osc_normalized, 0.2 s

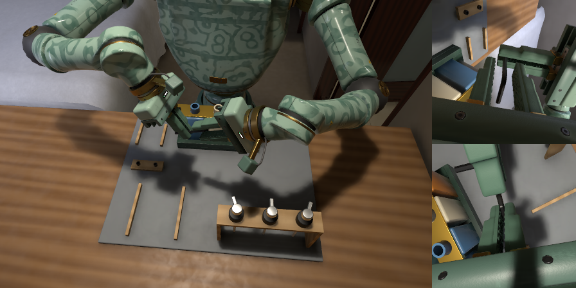R 489 -18 203, 10 49 -86, 98 -19 1, 5. L 496 22 223, -16 -85 -51, -12 -49 86, 22. Base. Camera 853 119 695, -57 -11 -82, -17 99 -1

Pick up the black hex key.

[0.000, 0.000, 0.000, 0.000, 0.000, 0.000, 1.00, -0.007, -0.024, -0.011, 0.000, 0.000, 0.000, 0.60, 0.000, 0.000, 0.000]
